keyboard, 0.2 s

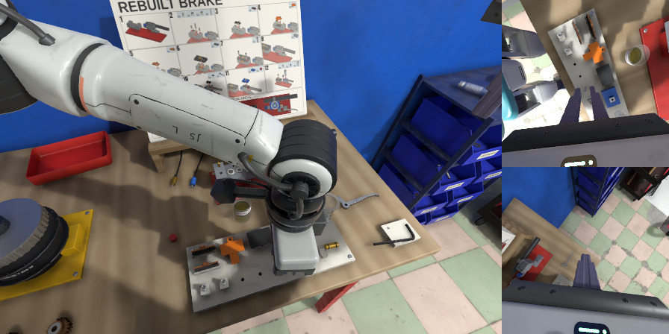R 347 197 299, 18 97 18, 70 0 -71, 0. L 51 423 159, 0 100 0, -3 0 100, 22. Base. Head 0 48. Camera 481, 0 74 67, 100 0 0

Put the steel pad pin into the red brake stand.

L> f9
